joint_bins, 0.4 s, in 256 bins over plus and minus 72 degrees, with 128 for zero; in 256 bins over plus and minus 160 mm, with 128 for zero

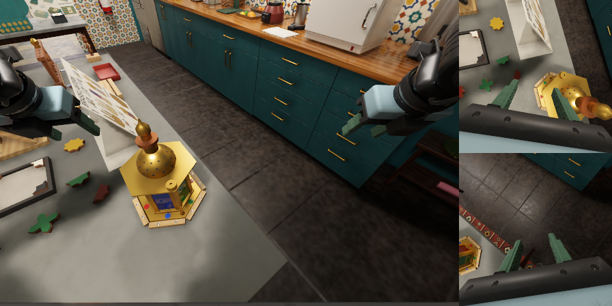R joints 145 61 -109 123 -95 78 65, 483 -283 290, 43 -1 -90, -5 -100 -1, 52. L joints 121 68 -82 122 -102 90 64, 486 332 284, 42 7 -90, 18 -98 1, 68. Torso joints 443. Base. Head 0 47. Camera 172 0 555, 68 0 -73, 0 -100 0

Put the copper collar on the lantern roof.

127 138 128 127 124 132 129 120 128 128 128 128 128 128 128 158 128 128 128 128 128 128
